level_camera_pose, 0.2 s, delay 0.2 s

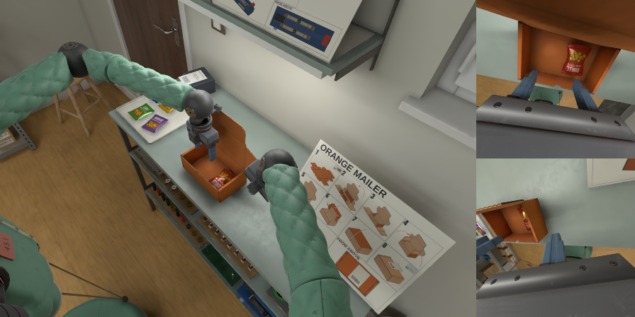R 46 803 545, -25 93 28, 63 38 -68, 0. L -115 811 714, 0 100 1, 68 0 -74, 70. Base. Camera 948, 0 77 64, 100 0 0
R511701386475593528563538432000 L471703428500600501568500426070 B500500500

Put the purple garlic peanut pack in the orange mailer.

R512701386 L453703448500600501574500433070
